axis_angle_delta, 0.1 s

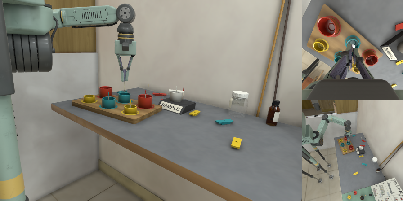R 625 22 122, 0 0 -100, 64 -76 0, 1. Base. Camera -43 -545 273, 81 52 -27, 55 -83 6

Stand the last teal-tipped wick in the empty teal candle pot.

position: 0.0 0.0 -0.4; gripper: 0.0
base: 0.0 0.0 0.0
